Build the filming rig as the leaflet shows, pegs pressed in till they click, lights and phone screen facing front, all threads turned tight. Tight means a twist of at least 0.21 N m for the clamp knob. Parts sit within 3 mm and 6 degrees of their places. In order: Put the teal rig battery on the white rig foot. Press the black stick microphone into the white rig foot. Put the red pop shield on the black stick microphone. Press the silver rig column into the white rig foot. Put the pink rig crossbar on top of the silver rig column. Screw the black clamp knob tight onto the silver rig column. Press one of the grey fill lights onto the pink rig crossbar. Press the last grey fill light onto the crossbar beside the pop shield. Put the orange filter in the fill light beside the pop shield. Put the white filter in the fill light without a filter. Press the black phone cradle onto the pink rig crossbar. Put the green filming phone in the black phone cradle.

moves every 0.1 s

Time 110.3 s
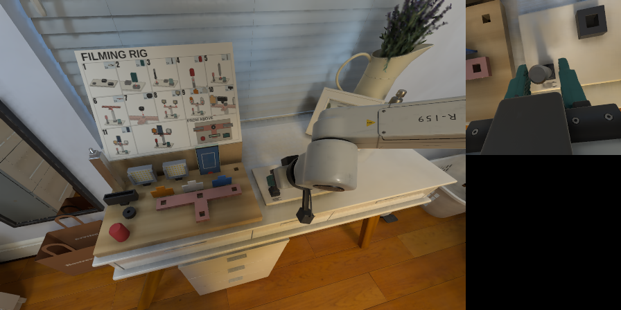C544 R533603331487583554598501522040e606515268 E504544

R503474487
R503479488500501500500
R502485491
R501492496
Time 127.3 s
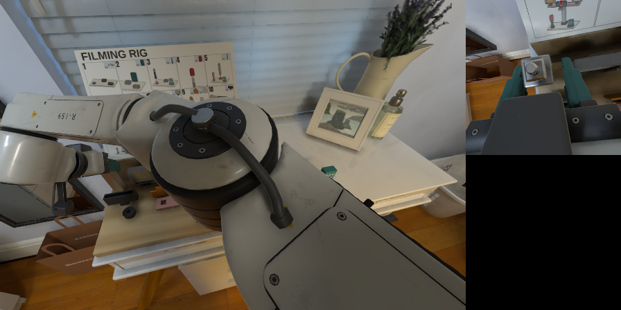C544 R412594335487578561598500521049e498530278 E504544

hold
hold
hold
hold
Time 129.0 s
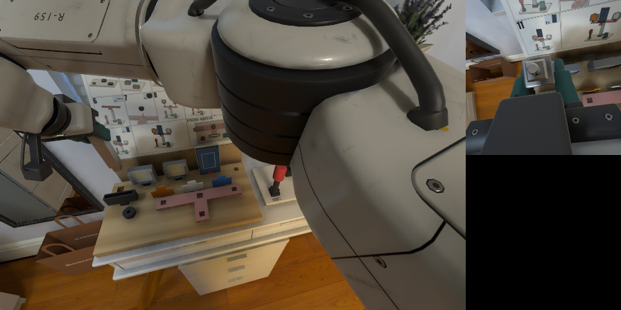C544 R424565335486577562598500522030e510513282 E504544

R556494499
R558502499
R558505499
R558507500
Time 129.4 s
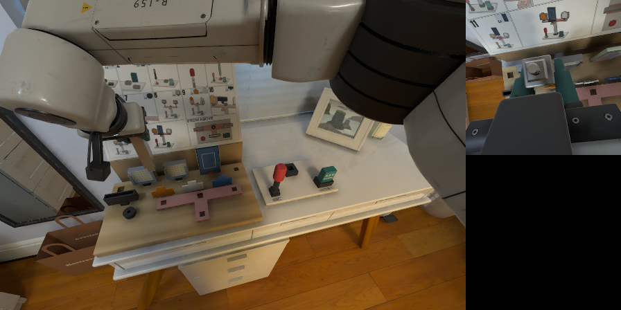C544 R448566334486577562598500522030e534508287 E504544

R558507501
R557508502
R557509503
R557508504
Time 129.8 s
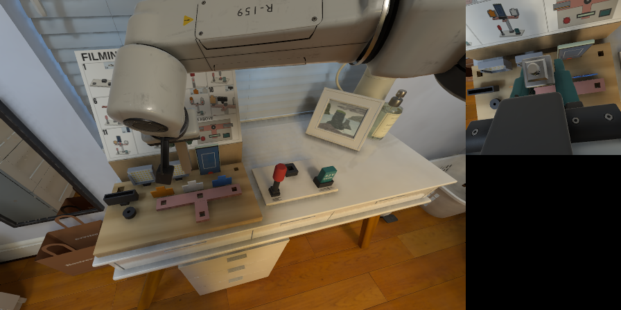C544 R469569335486578562598500522030e557505287 E504544

R557508506e552503491
R556508508
R556508510
R556508511
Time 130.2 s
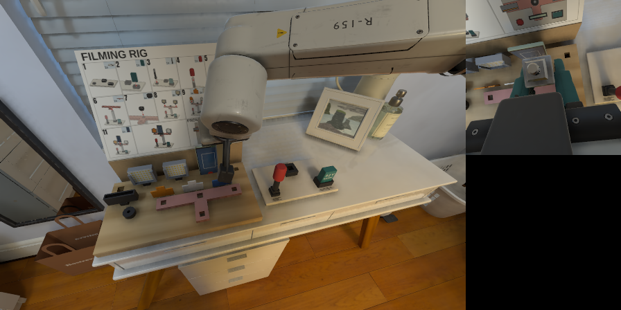C544 R493572338487578562598500521030e578506282 E504544

R555508513
R555508514
R555507515
R554508516
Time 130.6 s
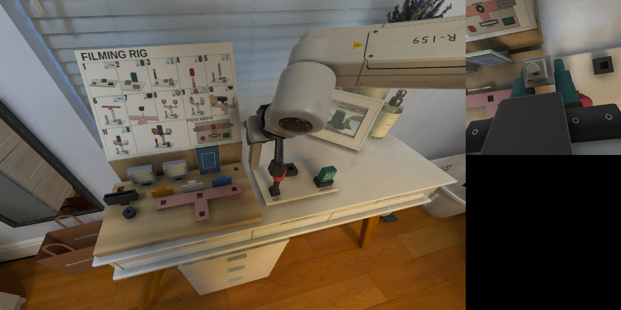C544 R519576344487578562598500521030e596508273 E504544

R552508517
R551508516
R549508515
R545509514
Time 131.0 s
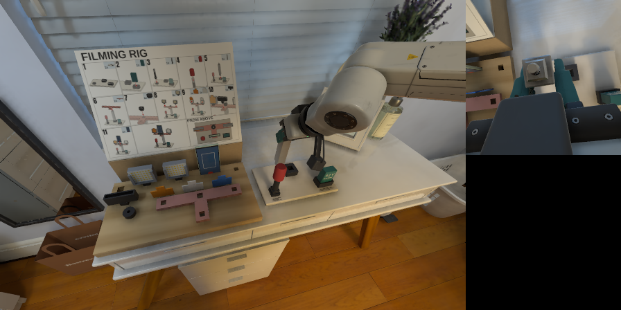C544 R540580351487578561598500521030e608512265 E504544

R539509512
R526511508
R513511504
R504508501
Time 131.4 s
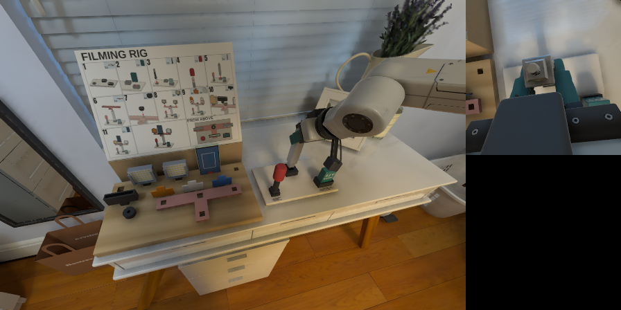C544 R550585354487578561598500521030e613516261 E504544

hold
R500499500
hold
R500500500
R500503499
R501507499
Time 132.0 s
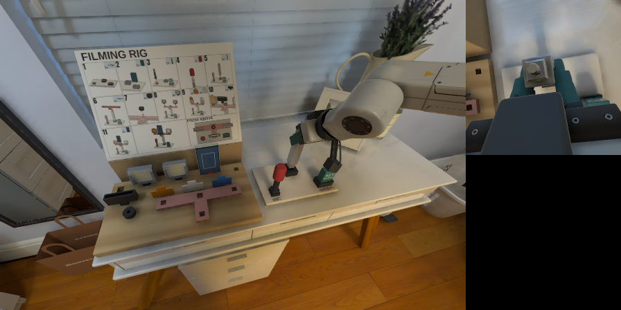C544 R550586354487578562598500521030e613517261 E504544

R501508500
R500507500
hold
hold
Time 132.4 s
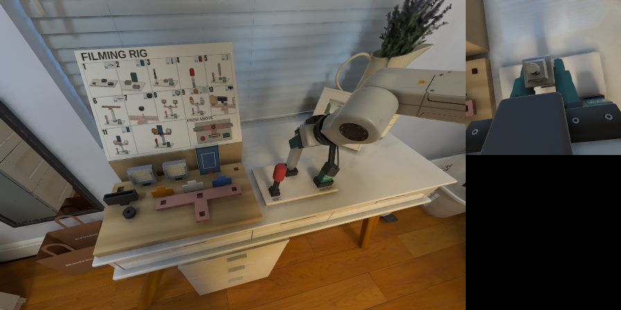C544 R550588354487578562598500521030e613519261 E504544

hold
R500503500
R500507500
R500509500e501508500
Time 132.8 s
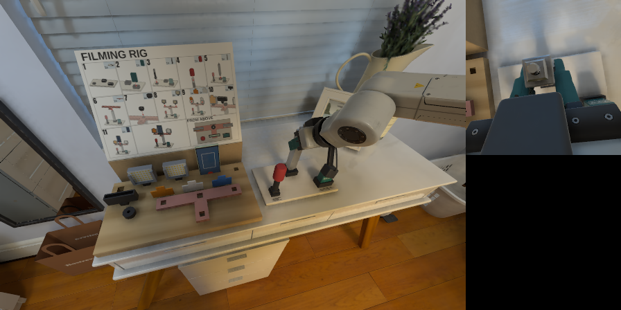C544 R550590354487578561598500521030e613519262 E504544

R500509500e500508501
R500508500e500507501
R500510500e500506501
Re499506502
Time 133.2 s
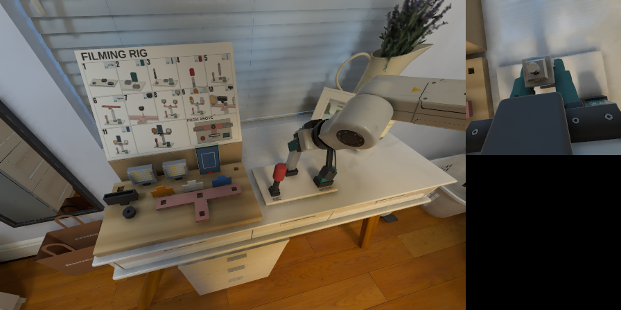C544 R550592354487577562598500522030e613521262 E504544

R500510500499500500500
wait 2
R500503500
R500497500
R500496500
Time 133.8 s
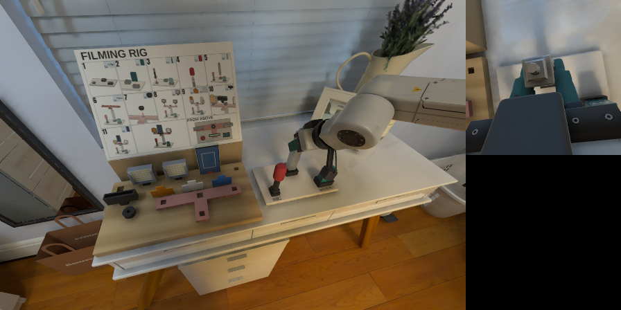C544 R550591354487578562598500521030e614521261 E504544

R500496500
hold
hold
R500499500
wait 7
R500500500500500500518
hold
hold
hold
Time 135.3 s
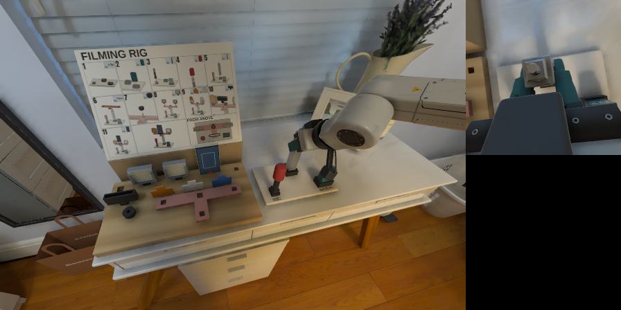C544 R550591354487578562598500521030e613521262 E504544

hold
hold
hold
hold
R500497498
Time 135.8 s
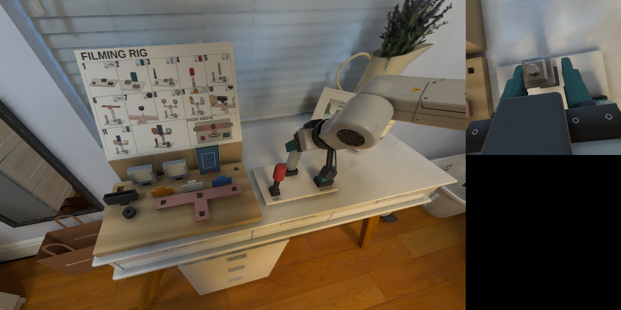C544 R550591354487578562598500521048e613521262 E504544

R501490494
R503481489
R504475484
R504474482
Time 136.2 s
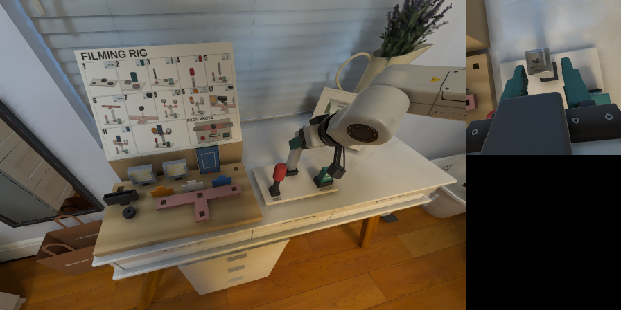C544 R551586351487578562598500521048e616516258 E504544

R504478484
R503484489
R501492494
hold
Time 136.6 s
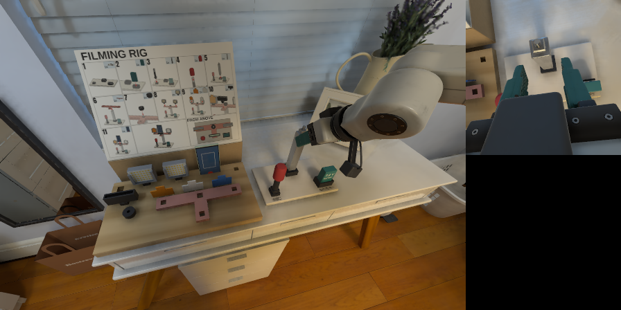C544 R552578345487578562598500521048e618511254 E504544

hold
R499499499
R494497495499500500500
R487495490
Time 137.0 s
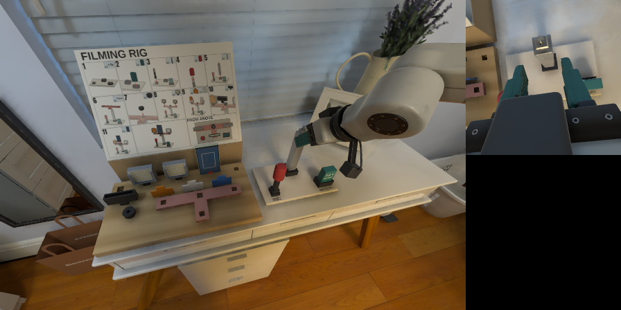C544 R550577343487578561598500521048e618510254 E504544

R473496485499500500500
R461499482498500499500
R452504480497500499500
R450508479
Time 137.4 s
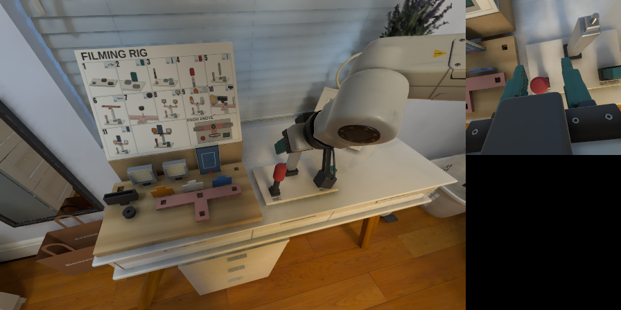C544 R534578336487580559598500521048e611507260 E504544

R450513478498500500500
R451517478498500499500
R452519478497500499500
R452520479
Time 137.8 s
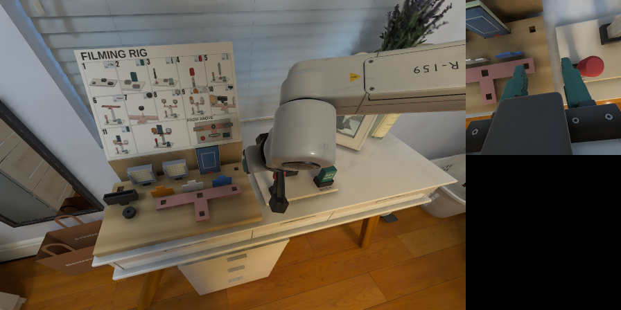C544 R513585327488582556598500521048e597508273 E504544

R453521480498500500500
R452523479497500500503e457520526
R453523480e458520523
R454523480498500499500e456519520
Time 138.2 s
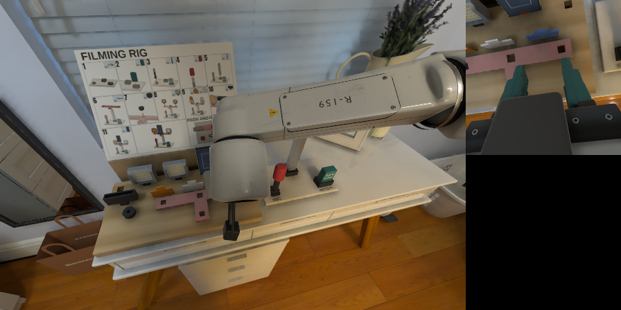C544 R493595319488583554598500521048e580516284 E504544

R458521482498500499500e458518516
R463519486498500500500
R475517492498500500500
R485513497
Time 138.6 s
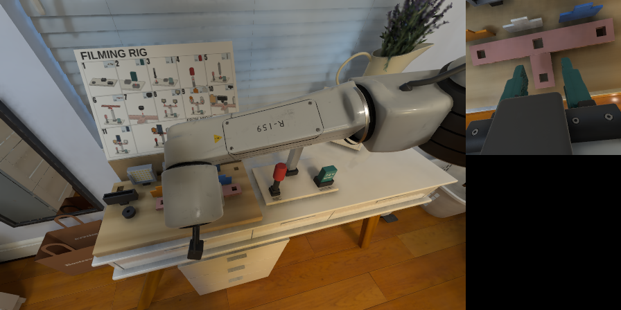C544 R480603314489585551598500521051e564523289 E504544

R494507500
hold
hold
hold
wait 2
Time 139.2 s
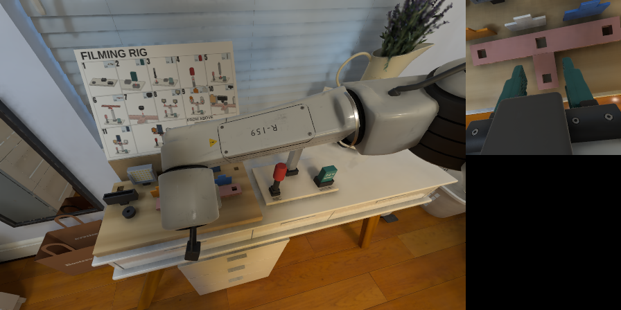C544 R479604314489585551598500521051e562524290 E504544

R499506502
R499513505
R498519507
R498520507
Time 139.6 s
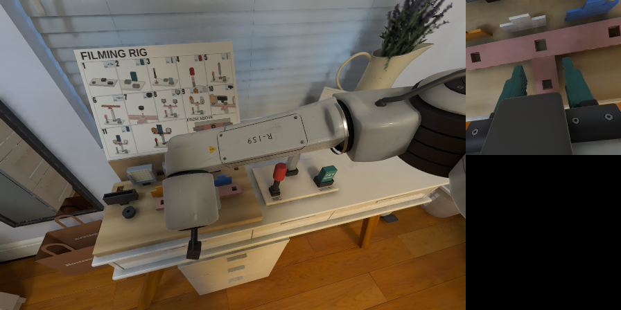C544 R478610316489585551598500521051e561527290 E504544

R498517507
R499512506
R500506504
hold
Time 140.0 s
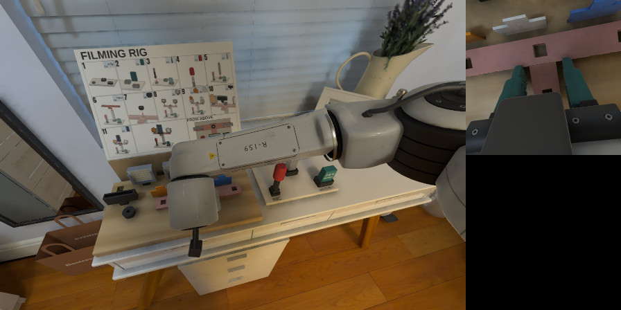C544 R478614318489585551598500521051e560531290 E504544

hold
R500499499499500500472
hold
hold
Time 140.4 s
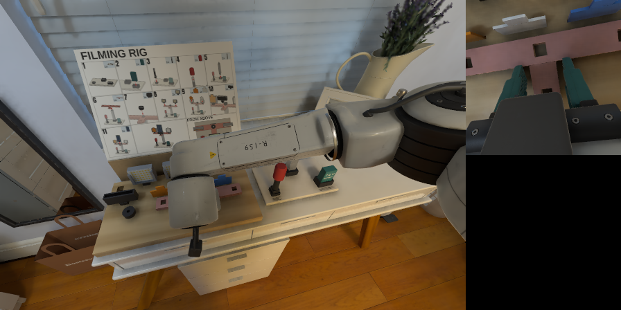C544 R478614318489586550598500521051e560531290 E504544

hold
R500500500
hold
hold
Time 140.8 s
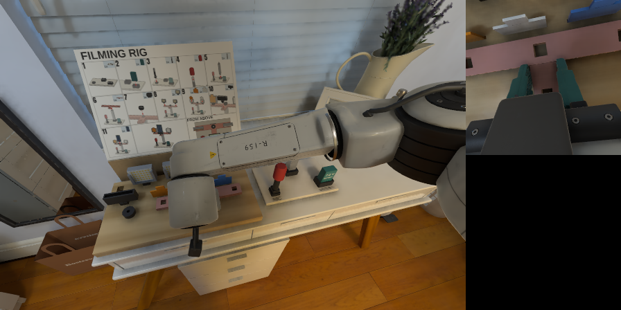C544 R478614318489586550598500521036e560531290 E504544

hold
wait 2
R500495500
R500488500
R500476500
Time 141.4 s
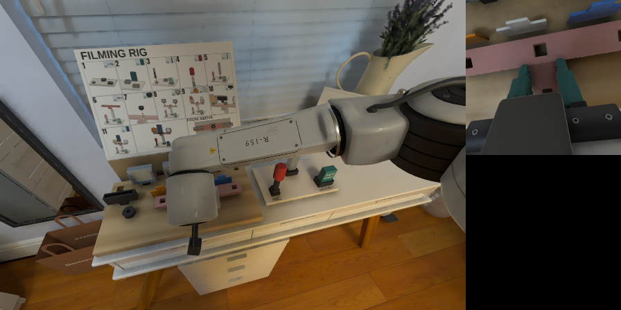C544 R478611318489586550598500521035e560529290 E504544

R502467500
R510461501
R520460502
R529459503e534474489
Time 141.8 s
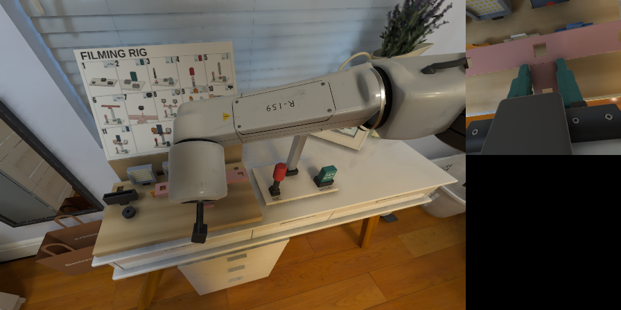C544 R483595319489586550598500521035e566519288 E504544

R534460503e538476486
R537461503
R538463503
R539464505
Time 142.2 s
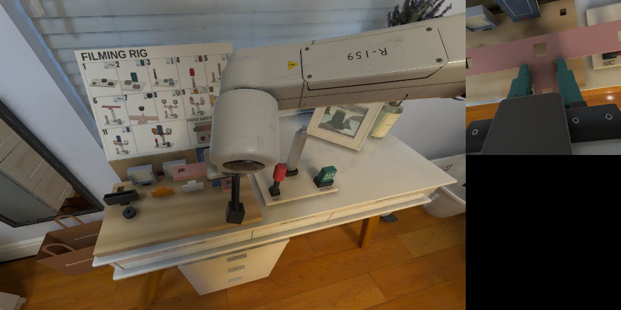C544 R499579320489586550598500521035e583509281 E504544

R540465507
R542468509
R544472513
R545477517
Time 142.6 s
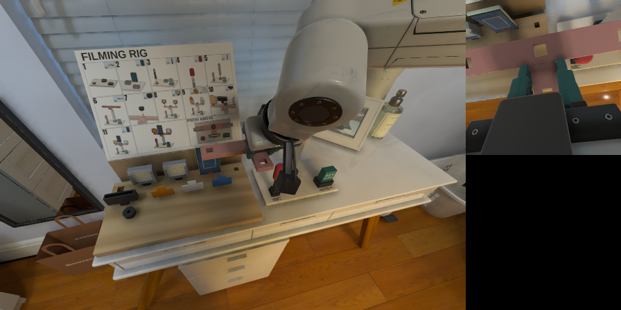C544 R517567324489586550598500521035e599502269 E504544

R546482521
R545488525
R544492528
R543497529
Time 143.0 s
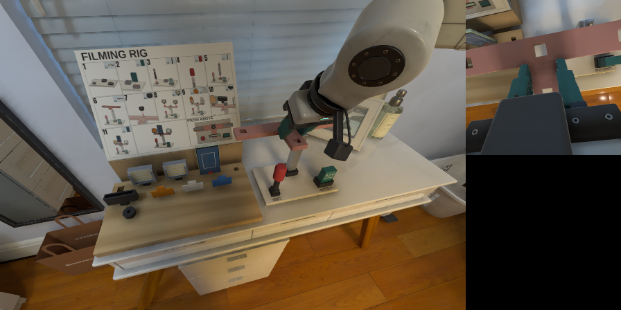C544 R536562335489586550598500522035e610503260 E504544

R541500529
R536502526
R530504521
R519507514
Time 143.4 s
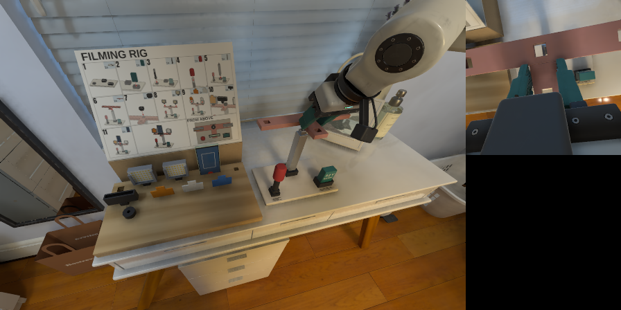C544 R549563344489586550598500521035e615509257 E504544

R509510507
hold
R501502500
hold
hold
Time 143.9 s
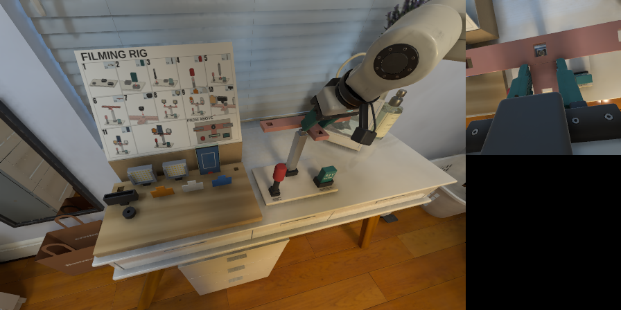C544 R552566346489586550598500521035e616511257 E504544

R500505498
R500511498500499500500
R500513498
R500511499
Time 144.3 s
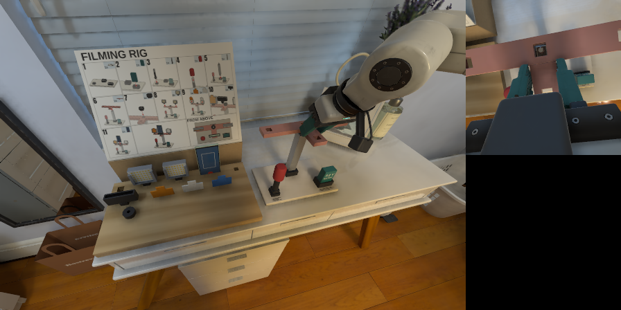C544 R552571345488586550597500522035e616513257 E504544

R500509499
R500508500
hold
hold
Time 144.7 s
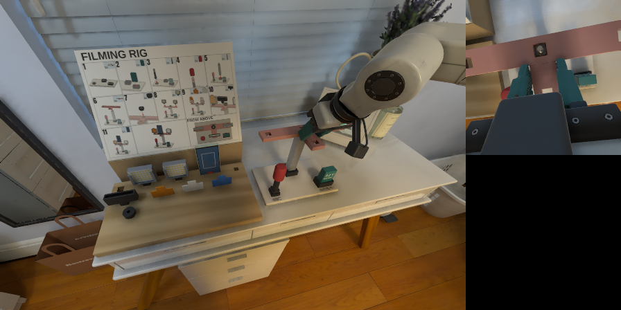C544 R552574345489586550598500522035e616515257 E504544

hold
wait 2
R500502499
R500505499
hold
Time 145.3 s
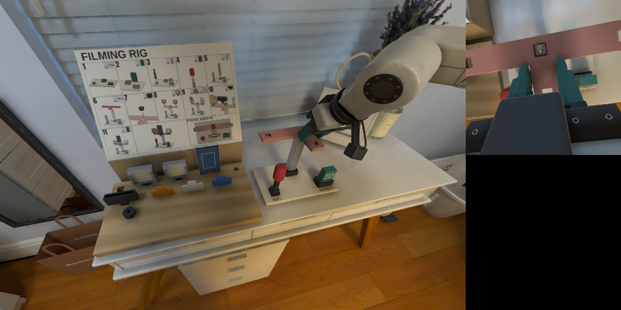C544 R552575345489585551598500522035e616515257 E504544

R500502499
hold
hold
R500499500500500500500
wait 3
R500500500500500500515
hold
hold
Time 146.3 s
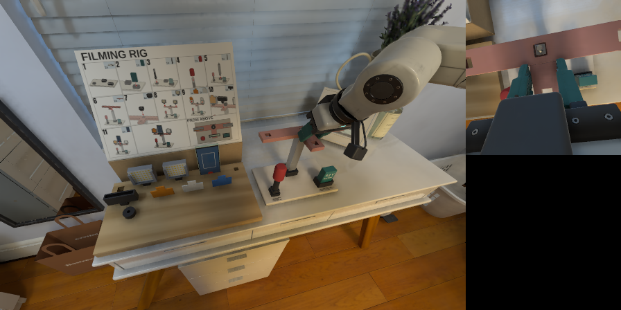C544 R552575345488585551598500522035e616515257 E504544

hold
hold
hold
R500497499
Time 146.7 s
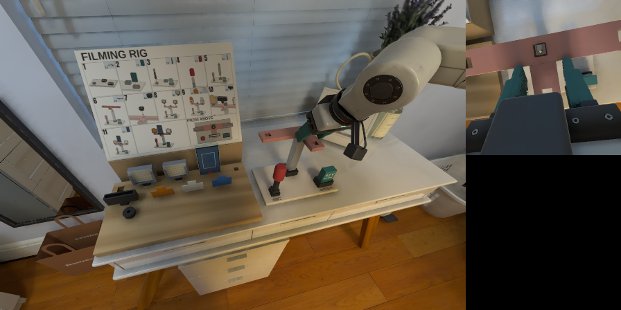C544 R552575345488585551598500522050e616515257 E504544

R501490497
R501484495
R501482494
R501485495499500500500
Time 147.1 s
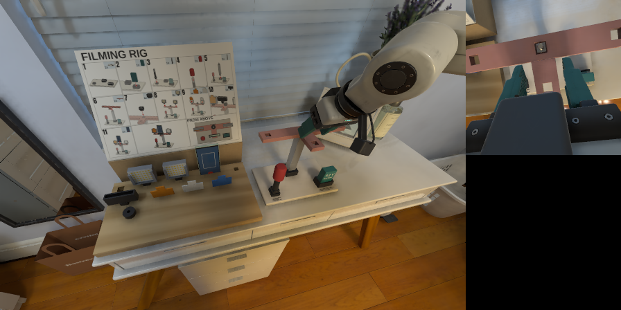C544 R552569344488585551598500522050e617512256 E504544

hold
hold
R499500500
hold
hold
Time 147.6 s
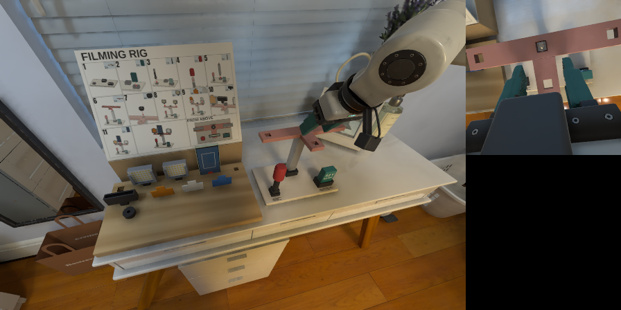C544 R552567343488586550598500522050e617511255 E504544

R493497496499501500500
R484495493498501500500
R470495489496502500500
R459498488495503501500
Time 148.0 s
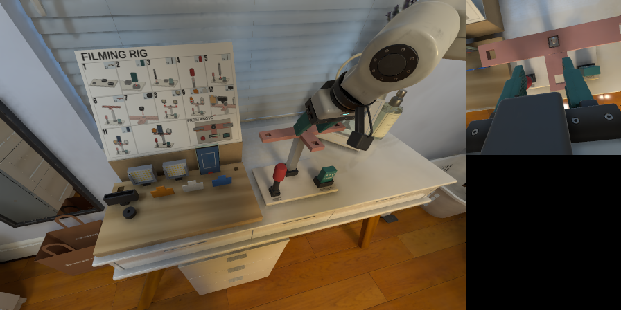C544 R548566341489587548598501521050e614508258 E504544

R449501486494504501500
R446503486493504500500
R445505486493504500500
R446508486493504500500
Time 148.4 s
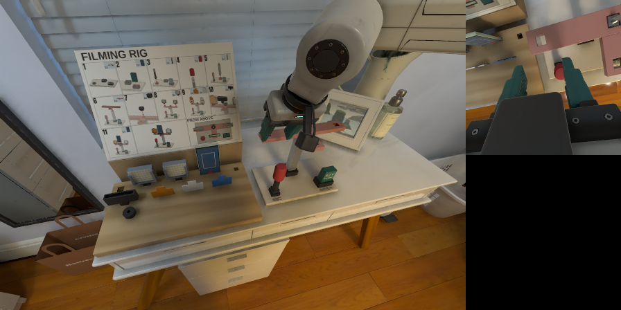C544 R526567336491591541599503515050e599505270 E504544

R447512486493504500500
R447514486494504500500
R448516486494505500500
R448517486494504500500
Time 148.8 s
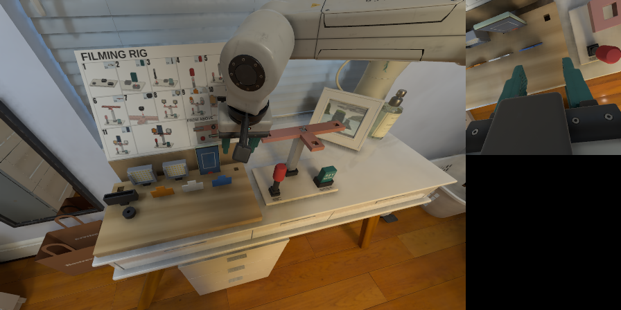C544 R501573330493595532600505507050e581506281 E504544

R448519486493504500500
R449520486493504500500
R449520486494504500500
R449520486494504500500
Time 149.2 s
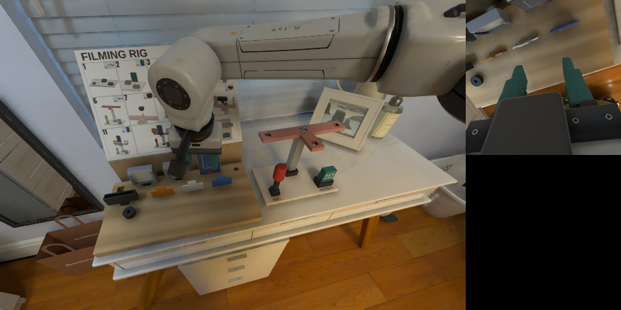C544 R479581324495597522600505501050e561512288 E504544

R449521486494505500500
R449521487494505500497
R449521487494504499500
R450520487494504499500
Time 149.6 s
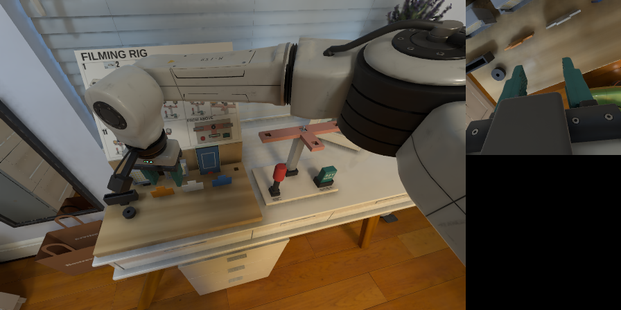C544 R457590319497599513600504493050e538520290 E504544

R451521487495504499500
R452521487495504500500
R455520487494505500500
R461518489494505499500
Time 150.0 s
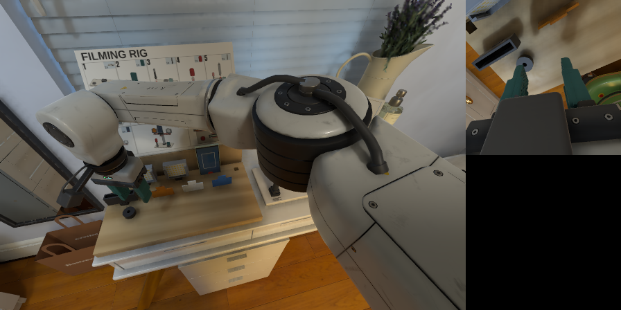C544 R437599313499600504599501487047e516529286 E504544

R473516493496503499500
R485513496498502500500
R494507499
hold
